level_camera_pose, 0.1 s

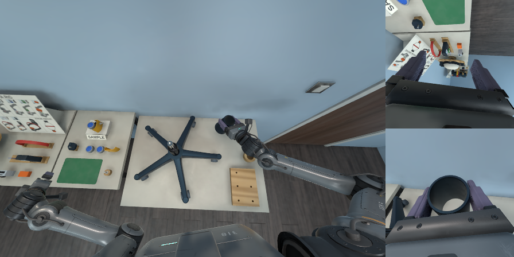R 189 657 305, -37 42 83, 93 17 33, 71. L -702 648 -28, -65 71 26, -37 0 -93, 94. Base. Head -8 69. Camera 966, 0 93 36, 100 0 0
R547664326463542583593517533071 L324662243435571526463500407094 B500500500 E500500

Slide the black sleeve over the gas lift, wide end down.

R534655327448539576585518550067 L325662243 E500499
